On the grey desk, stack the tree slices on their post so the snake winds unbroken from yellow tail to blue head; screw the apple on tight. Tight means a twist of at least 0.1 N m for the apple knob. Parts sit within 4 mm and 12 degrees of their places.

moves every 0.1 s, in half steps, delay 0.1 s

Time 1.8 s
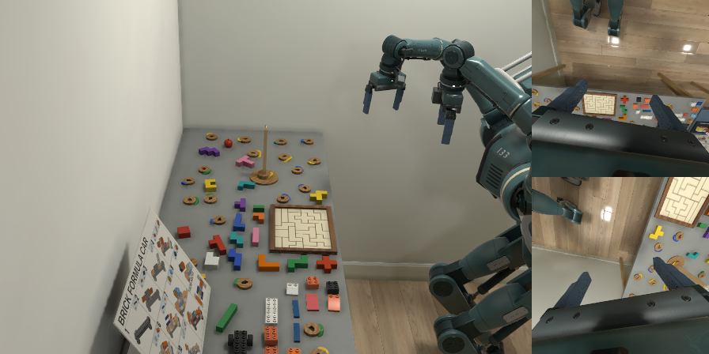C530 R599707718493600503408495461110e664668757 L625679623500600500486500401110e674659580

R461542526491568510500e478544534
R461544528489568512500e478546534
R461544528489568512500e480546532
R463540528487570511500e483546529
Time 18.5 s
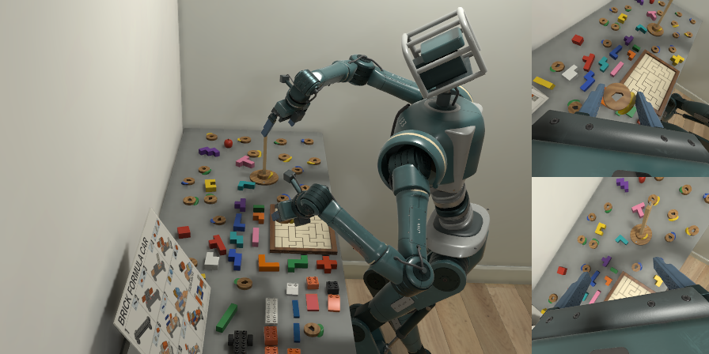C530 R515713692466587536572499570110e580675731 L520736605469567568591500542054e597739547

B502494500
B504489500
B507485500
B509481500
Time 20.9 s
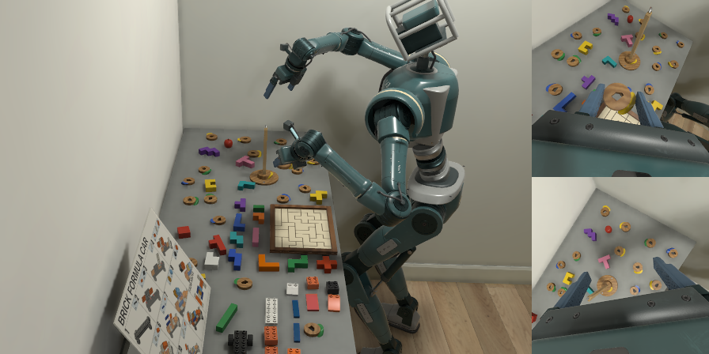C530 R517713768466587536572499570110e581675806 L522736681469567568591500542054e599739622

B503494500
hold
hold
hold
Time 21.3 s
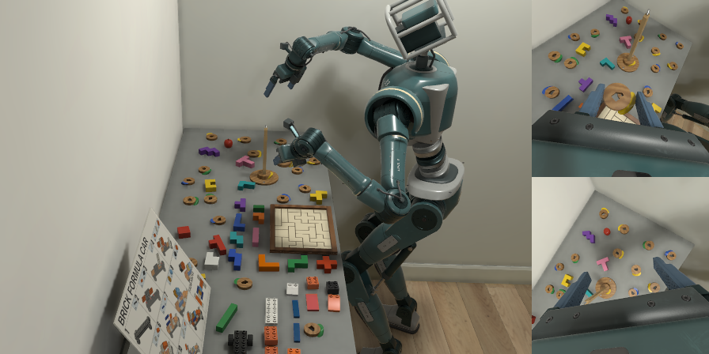C530 R517713770466587536572499570110e582675809 L522736683469567568591500542054e599739625

hold
hold
L490514516500496500490
L480530534500490500500
L469544556500486500500
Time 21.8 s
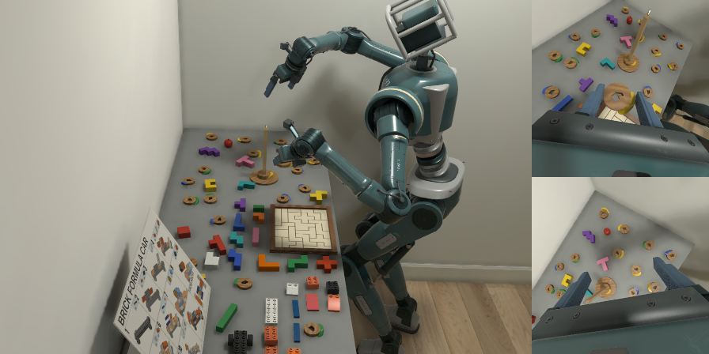C530 R517713770466587536572499570110e582675809 L521737685468567567590500543054e598739625

L461552571500484500500
L458552583500484500500
L457546589500484500500
L464526592500488502500
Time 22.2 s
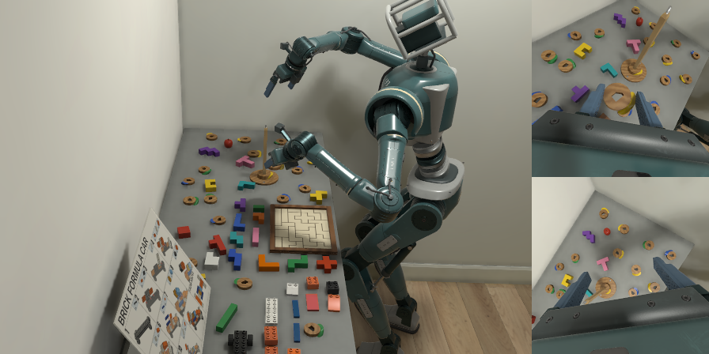C530 R517713770466587536572499570110e582675809 L513748700462567563585499552053e592737625

L474504595500490502500
L493466585502492500500e415450511
L511432568502494500500e428440508
L523414551500494500500e439436508
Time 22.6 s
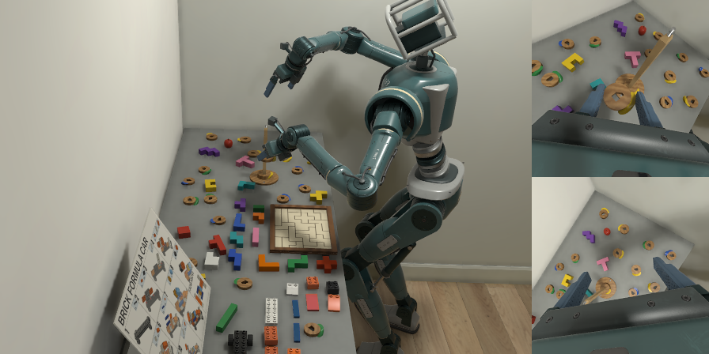C530 R517713770466587536572499570110e582675809 L508748719457567560581500559053e574727626

L529410535500492500500e451464515
L522426528500492500500e457504525
L513444525500494500500
L504466517500496500500
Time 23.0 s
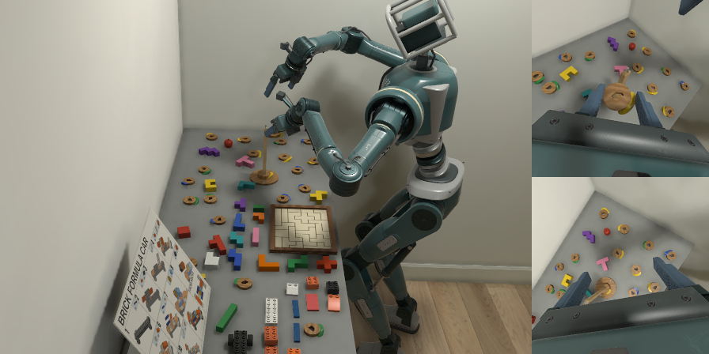C530 R517713770466587536572499570110e582675809 L513731728453567557577500563053e562719630

hold
hold
L500498500
hold
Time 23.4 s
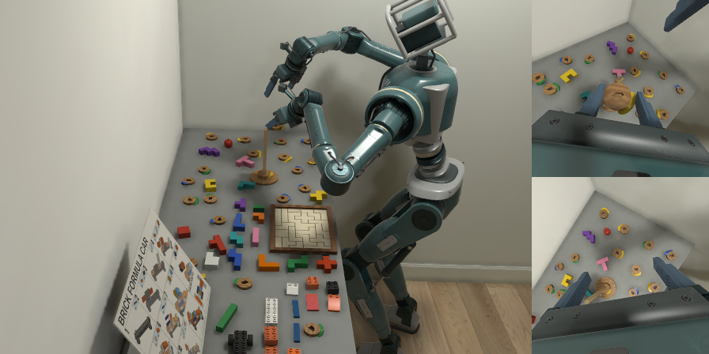C530 R517713770466587536572499570110e582675809 L514726730452567557576500565053e558721633

L500500502500500500504
L489500514
L475500529
L467500537502500500500
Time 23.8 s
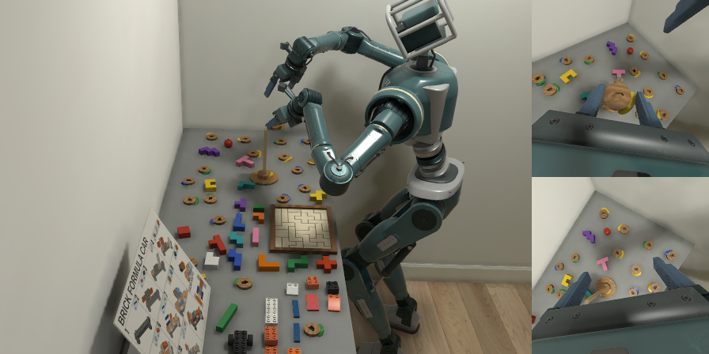C530 R517713770465587536572499570110e582675809 L513726732452567557576500565053e556723635

L469502538
L477508528
L489518514
L497522505
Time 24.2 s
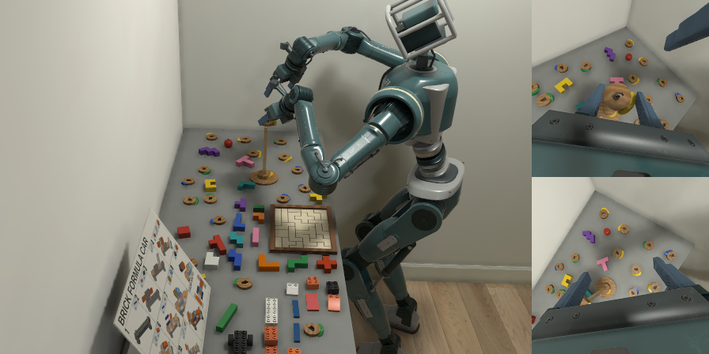C530 R517713770466587536572499570110e582675809 L507727739452567557576500564054e549729645

L500524502
L500522500
L500522498
L500514498
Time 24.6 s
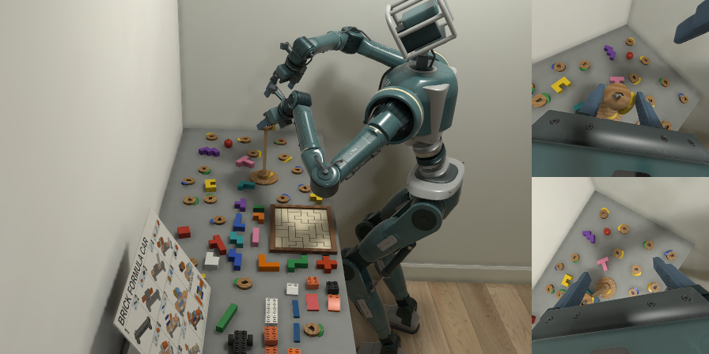C530 R517713770466587536572499570110e582675809 L506732740452567557576499564054e551730644

L500506500
hold
hold
L500520500
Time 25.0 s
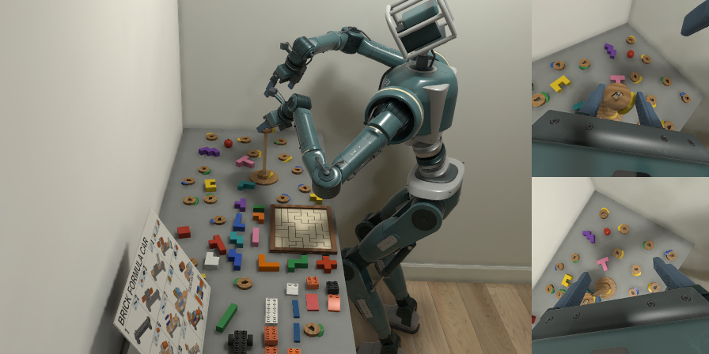C530 R517713770466587536572499570110e582675809 L506734740452567557576500565054e552731644

L500544500
L500568500
L500586500
L500592500
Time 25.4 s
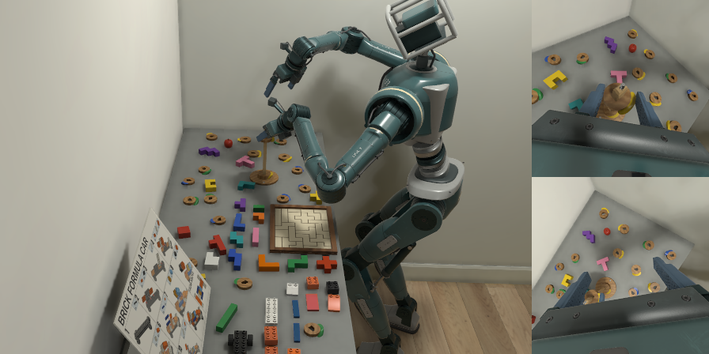C530 R517713770466587536572499570110e582675809 L506745740452567557576500564054e555733642

L500594500
L500594500
L500592500
L500572500
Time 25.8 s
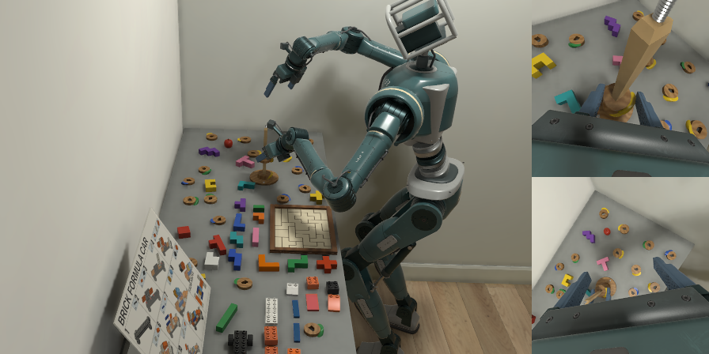C530 R517713770466587536572499570110e582675809 L506766740452567557576499565054e562740640

L500552500
L500532500
L500520500
hold
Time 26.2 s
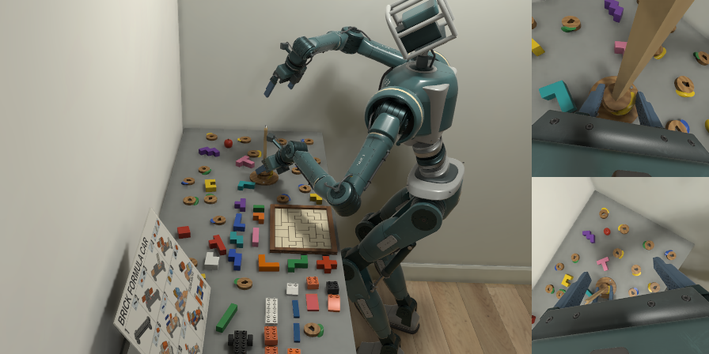C530 R517713770466587536572499570110e582675809 L506776740452566557576499565054e566744641

hold
hold
L500500500500500500516
hold
hold
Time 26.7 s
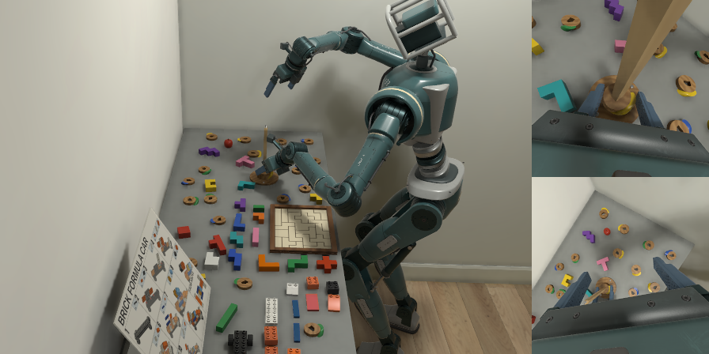C530 R517713770466587536572499570110e582675809 L506777740452566557576500565060e566744641

hold
hold
hold
R509496496500502500500 L505490497
R527492488500504500500e508476500 L515472489500496500500
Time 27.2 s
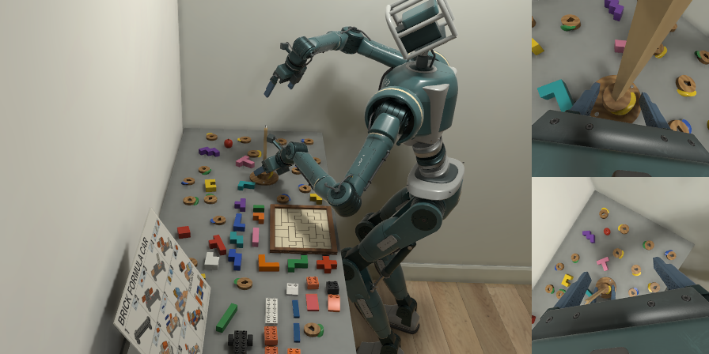C530 R517713770466587536572499570110e582675809 L506776740452566557576500565070e566744641

R546474478500506500500e519450496 L528448486500492500500e498476481
R560452471500506500500e530426486 L541424493500488500500
R557432468500504500500e541412475 L544406506500484500489
R539416472e542420469 L541404520500482500500
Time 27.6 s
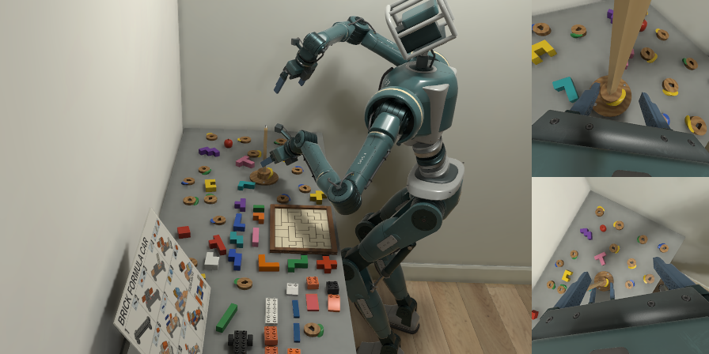C530 R527705765467586538574499567110e585665808 L513763738448566554571500570070e566740638

R519408478e538438461 L531410536500480500500
R503402478500496498500e533450454 L522416554500476500500
R492414480500492500500e522468456 L512428571499476498500e414518642
R487436485500494500500 L498444582499476498500e409478637
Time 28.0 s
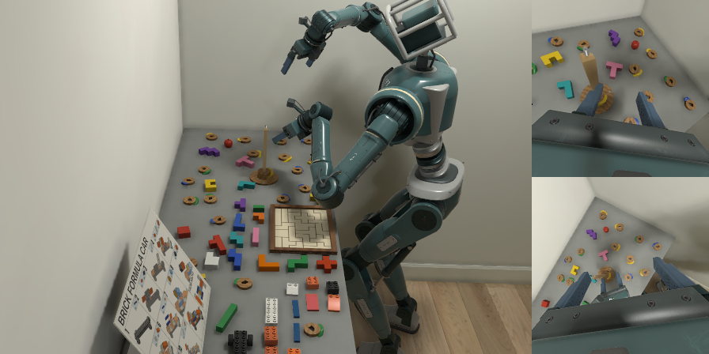C530 R531685760466586538573499568110e594651799 L520744747440566545559499581059e555747655

R488462491500496500500 L483462592498478500500e418452625
R495486495 L472484596500480502500e435442602
L461502596500480500500e451440589
L454516592500482500500e464442576
